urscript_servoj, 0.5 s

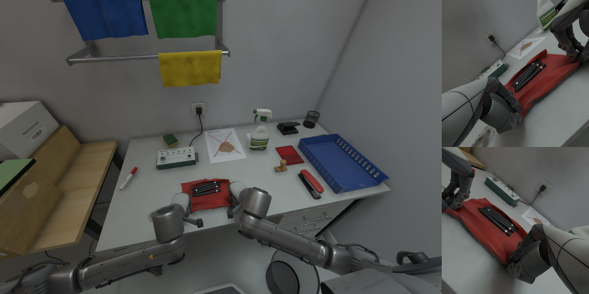R joints 7 32 -49 126 -6 -78 52, 475 -143 751, 7 1 -100, 99 14 7, 0, tips 16 37 134, 23 50 134, 7 52 135, -11 51 131. L joints 27 34 -74 124 -6 -86 78, 466 58 752, 7 -1 -100, -99 14 -7, 0, tips 18 -44 133, 25 -59 135, 7 -59 135, -11 -54 132. Torso joints 708. Base. Head -11 43. Camera 135 -17 1412, 72 -15 -68, -20 -98 0
servoj([0.1231, 0.5622, -0.8593, 2.2030, -0.0990, -1.3590, 0.9119]) # right
rq_move(255) # right
set_thumb([0.016, 0.037, 0.134]) # right
set_index([0.023, 0.050, 0.134]) # right
set_middle([0.007, 0.052, 0.135]) # right
set_ring([-0.011, 0.051, 0.131]) # right
servoj([0.4703, 0.5927, -1.2977, 2.1604, -0.1040, -1.5000, 1.3670]) # left
rq_move(255) # left
set_thumb([0.018, -0.044, 0.133]) # left
set_index([0.025, -0.059, 0.135]) # left
set_middle([0.007, -0.059, 0.135]) # left
set_ring([-0.011, -0.054, 0.132]) # left
set_torso([0.708])
set_base([0.000, 0.000, 0.0000])
set_head([-0.1999, 0.7493])

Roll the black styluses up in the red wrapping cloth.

servoj([0.1180, 0.5606, -0.8641, 2.2121, -0.0916, -1.3798, 0.9089]) # right
rq_move(197) # right
set_thumb([0.015, 0.031, 0.134]) # right
set_index([0.025, 0.074, 0.135]) # right
set_middle([0.006, 0.072, 0.135]) # right
set_ring([-0.011, 0.069, 0.131]) # right
servoj([0.4608, 0.5910, -1.3018, 2.1685, -0.1041, -1.5102, 1.3649]) # left
rq_move(202) # left
set_thumb([0.016, -0.031, 0.134]) # left
set_index([0.025, -0.070, 0.136]) # left
set_middle([0.006, -0.069, 0.135]) # left
set_ring([-0.011, -0.070, 0.132]) # left
